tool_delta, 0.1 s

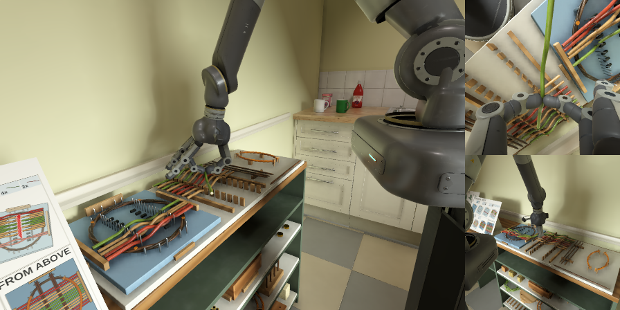R -96 285 715, -22 98 3, -95 -20 -24, 1, tips 0 -13 158, 30 106 172, 0 11 160, -30 106 171. Base. Camera 390, -1 31 95, 100 4 0

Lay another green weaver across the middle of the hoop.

R523538506495510454499t500506497i500503498m500492496r500496501 B500500500
